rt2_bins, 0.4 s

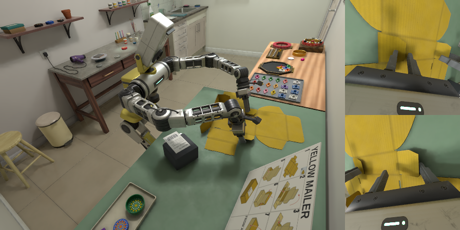R 639 -112 33, 27 37 -89, 20 -93 -32, 81. L 623 85 29, 37 -40 -84, -5 -91 41, 26. Base. Camera 680 -802 672, -42 66 -62, 88 47 -10

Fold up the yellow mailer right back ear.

0 126 145 155 131 127 130 118 128 128 128 128 128 128 194 128 128 128
